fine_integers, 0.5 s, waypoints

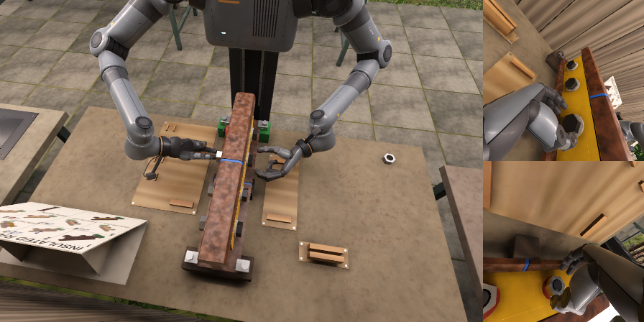R 432 -78 113, 0 100 0, -63 1 -78, 51, tips 17 13 123, 27 80 124, 6 80 124, -13 40 66. L 431 86 115, 0 -100 -1, -91 0 42, 50, tips 17 -13 124, 27 -80 125, 6 -80 125, -13 -40 67. Base. Camera 840 87 795, -51 -8 -86, -15 99 0
43151,-7771,11273,-14990,5322,5318,5080,1676,1268,12286,2654,7964,12446,560,8031,12414,-1313,4047,6636,43106,8589,11545,13911,-8875,8772,5028,1739,-1313,12366,2655,-7988,12468,560,-7994,12451,-1309,-4005,6660,0,0,0

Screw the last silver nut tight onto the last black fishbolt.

43082,-8372,11236,-14991,5311,5327,5067,1657,1249,12287,2676,7989,12443,560,8085,12409,-1337,4062,6557,43066,9219,11535,13906,-8871,8764,5070,1728,-1328,12367,2702,-8042,12519,560,-7987,12455,-1314,-3987,6659,1,0,2
